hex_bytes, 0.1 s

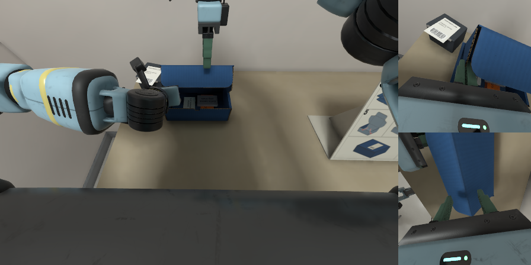R 22 222 381, 1 99 -12, 0 12 99, 58. L -114 319 353, -3 52 85, 99 -8 9, 2. Base. Head 1 60. Camera 446, 0 86 51, 100 0 0

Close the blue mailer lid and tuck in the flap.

8007F788C800800800789800800800800800800F91800800800800800
